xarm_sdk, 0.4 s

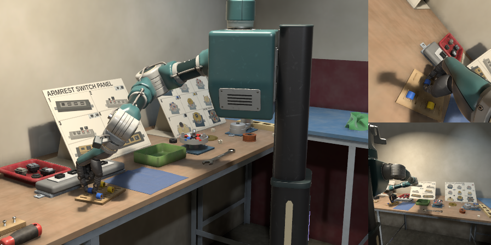R 469 54 26, 0 -2 -100, 99 -14 1, 3, tips 15 33 125, 16 59 126, 6 43 74, -10 40 66, -21 39 60. Base. Camera -148 1330 515, 25 -95 -21, -97 -26 0
arm.set_servo_cartesian([468.8, 54.0, 25.7, 179.6, 1.1, 81.8])
arm.set_gripper_position(29)
arm.move_thumb(14.7, 33.0, 124.8)
arm.move_index(15.5, 59.4, 126.2)
arm.move_middle(6.4, 43.2, 73.9)
arm.move_ring(-10.0, 40.2, 66.3)
arm.move_little(-21.1, 39.3, 59.8)
base.move(0.0, 0.0, 0.0)

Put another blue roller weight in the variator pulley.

arm.set_servo_cartesian([469.3, 54.0, 51.9, 179.7, 1.1, 81.8])
arm.set_gripper_position(1)
arm.move_thumb(15.7, 40.0, 121.8)
arm.move_index(16.5, 51.4, 123.2)
arm.move_middle(6.4, 43.3, 69.9)
arm.move_ring(-10.0, 40.2, 61.8)
arm.move_little(-20.3, 39.3, 55.6)
